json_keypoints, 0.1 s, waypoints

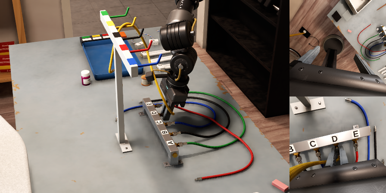R 405 -551 40, 11 -23 -97, -57 -81 13, 12. L 387 -20 408, 0 0 -100, 0 -100 0, 110. Camera 1438 222 892, -66 -55 -52, -63 77 -1
{"right": {"points": [391.7, -522.8, 156.3, 414.3, -537.7, 38.3, 395.9, -563.9, 42.5]}, "left": {"points": [386.8, -20.2, 528.0, 386.7, -85.2, 407.9, 386.6, 44.8, 408.0]}}

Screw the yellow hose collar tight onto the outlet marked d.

{"right": {"points": [375.8, -544.7, 155.5, 413.7, -537.1, 40.9, 396.7, -560.7, 37.5]}, "left": {"points": [386.3, -20.1, 528.0, 386.3, -85.1, 408.0, 386.1, 44.9, 408.0]}}
